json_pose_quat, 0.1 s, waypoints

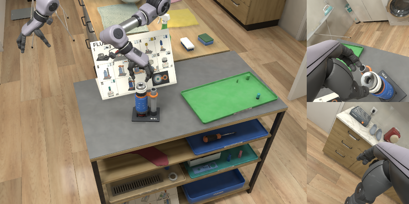R 704 -141 1159, 0 0 -100, 87 -50 0, 96, tips 15 -12 123, 26 105 124, 5 106 125, -16 106 122, -40 102 103. L 484 312 1087, 0 0 -100, 50 -87 0, 45, tips 15 -17 125, 23 -77 125, 5 -77 125, -11 -40 66, -27 -37 59. Base. Camera 1226 1050 1916, -55 -48 -68, -66 75 0
{"right": {"position": [0.704, -0.141, 1.159], "rotation": [0.000, -0.866, -0.501, 0.001], "gripper": 0.096, "thumb": [0.015, -0.012, 0.123], "index": [0.026, 0.105, 0.124], "middle": [0.005, 0.106, 0.125], "ring": [-0.016, 0.106, 0.122], "little": [-0.040, 0.102, 0.103]}, "left": {"position": [0.484, 0.312, 1.087], "rotation": [0.001, -0.967, -0.257, 0.000], "gripper": 0.045, "thumb": [0.015, -0.017, 0.125], "index": [0.023, -0.077, 0.125], "middle": [0.005, -0.077, 0.125], "ring": [-0.011, -0.040, 0.066], "little": [-0.027, -0.037, 0.059]}, "base": [0.000, 0.000, 0.000]}

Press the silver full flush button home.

{"right": {"position": [0.704, -0.141, 1.158], "rotation": [0.000, -0.862, -0.506, -0.001]}, "left": {"rotation": [0.001, -0.967, -0.256, 0.004], "gripper": 0.048, "thumb": [0.015, -0.015, 0.125], "index": [0.023, -0.079, 0.125], "middle": [0.005, -0.078, 0.125], "little": [-0.027, -0.037, 0.060]}, "base": [0.001, 0.000, 0.000]}
